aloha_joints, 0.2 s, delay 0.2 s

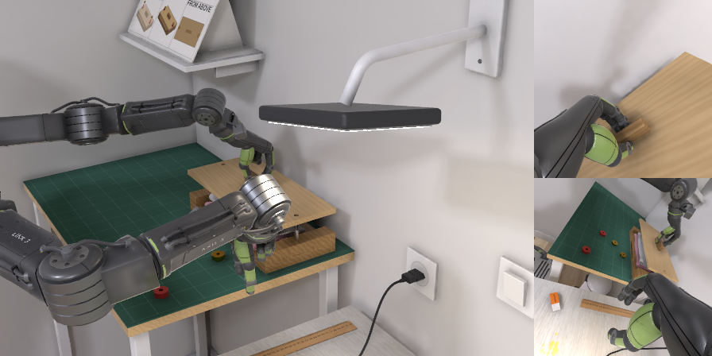R joints 95 78 -87 83 124 -82 -65, 440 -419 142, 0 1 -100, 34 94 1, 46, tips 15 16 125, 23 77 126, 6 77 125, -10 41 66, -21 39 60. L joints 86 -7 -68 42 43 -76 47, 676 -44 129, 1 3 -100, -100 0 -1, 13, tips 15 -32 124, 23 -59 125, 6 -59 125, -10 -43 56, -22 -42 50. Torso joints 408. Base. Camera -64 -1379 805, 46 79 -40, 86 -51 -3
[1.502, -0.117, -1.194, 0.739, 0.743, -1.327, 0.812, 0.13, 0.015, -0.032, 0.124, 0.023, -0.059, 0.125, 0.006, -0.059, 0.125, -0.010, -0.043, 0.056, -0.022, -0.042, 0.050, 1.661, 1.364, -1.511, 1.446, 2.166, -1.436, -1.138, 0.48, 0.015, 0.016, 0.125, 0.023, 0.077, 0.126, 0.006, 0.077, 0.125, -0.010, 0.041, 0.066, -0.021, 0.039, 0.060, 0.408, 0.000, 0.000, 0.000]

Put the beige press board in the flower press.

[1.531, -0.095, -1.301, 0.755, 0.835, -1.286, 0.862, 0.00, 0.016, -0.052, 0.116, 0.022, -0.049, 0.121, 0.005, -0.048, 0.120, -0.010, -0.043, 0.056, -0.021, -0.041, 0.051, 1.666, 1.363, -1.508, 1.445, 2.166, -1.442, -1.134, 0.48, 0.015, 0.016, 0.125, 0.023, 0.077, 0.126, 0.006, 0.077, 0.126, -0.010, 0.041, 0.066, -0.021, 0.039, 0.060, 0.406, 0.000, 0.000, 0.000]
